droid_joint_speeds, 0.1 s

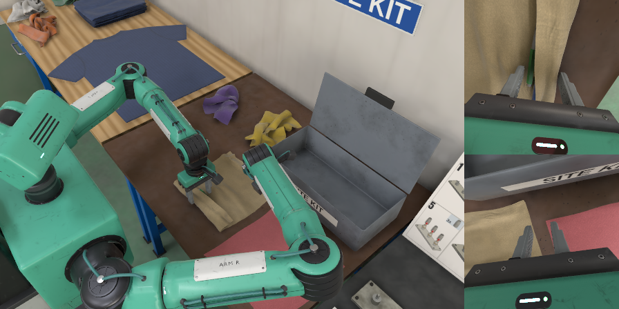R joints 102 39 -106 109 -101 73 -106, 606 -157 57, 30 -1 -95, -2 -100 0, 30. L joints 91 22 -95 117 88 -85 4, 443 11 24, 1 0 -100, -100 1 -1, 58. Torso joints 502. Base. Camera 49 -682 1012, 43 56 -71, 78 -62 -2

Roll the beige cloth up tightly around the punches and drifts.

[-0.01, -0.06, 0.01, -0.02, 0.00, 0.01, 0.04, 0.73, 0.13, 0.02, 0.15, -0.02, 0.21, -0.12, 0.04, 0.47, 0.000, 0.000, 0.000, 0.00]
